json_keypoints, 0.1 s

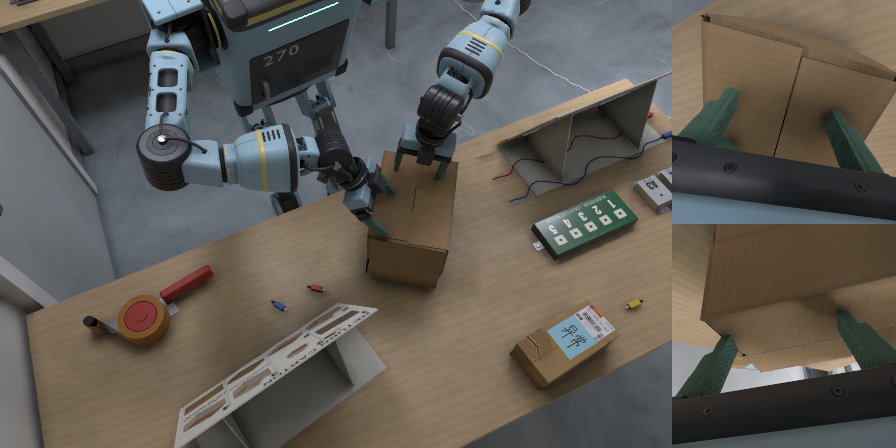R 539 -28 964, 34 40 -85, -76 65 0, 99. L 484 93 966, -9 -10 -99, 65 75 -13, 86. Base. Camera 1064 -390 1958, -47 22 -85, 49 87 -5
{"right": {"points": [497.6, -76.2, 1065.9, 583.7, -66.6, 963.7, 493.4, 10.7, 964.1]}, "left": {"points": [494.7, 104.5, 1084.9, 518.8, 132.7, 958.9, 449.9, 52.7, 972.9]}, "base": [0.0, 0.0, 0.000]}

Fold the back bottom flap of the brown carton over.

{"right": {"points": [499.3, -76.3, 1060.7, 584.4, -67.4, 957.7, 494.5, 10.4, 958.7]}, "left": {"points": [480.9, 90.0, 1073.0, 514.3, 129.8, 952.5, 444.3, 49.9, 953.5]}, "base": [-0.2, 0.1, 0.000]}
